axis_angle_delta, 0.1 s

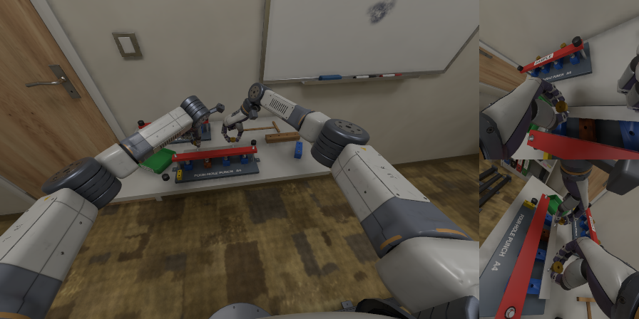R 718 -78 81, 0 0 -100, 28 96 0, 20, tips 15 29 124, 23 63 125, 6 64 126, -10 43 56, -22 42 51. L 718 82 80, 0 0 -100, -88 -47 0, 18, tips 16 -31 124, 23 -65 125, 5 -62 124, -11 -43 56, -22 -42 51. Base. Head -9 44. Camera 132 -13 516, 71 -12 -69, -16 -99 0

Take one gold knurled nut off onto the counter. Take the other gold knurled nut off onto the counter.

right position: 1.3 -1.1 0.8; rotation: 0.00 0.00 -1.00 12.5; gripper: 0.5; thumb: -0.1 0.9 -0.2; index: 0.0 -0.2 0.0; middle: 0.0 -0.8 -0.3; ring: -0.1 -0.1 0.0; little: 0.1 0.0 0.0
left position: 2.2 1.8 0.5; rotation: 0.00 0.00 -1.00 12.0; gripper: 0.3; thumb: 0.2 -2.3 -0.8; index: -0.1 1.3 -0.4; middle: 0.0 0.8 -0.3; ring: 0.0 0.0 0.0; little: 0.1 0.1 0.1
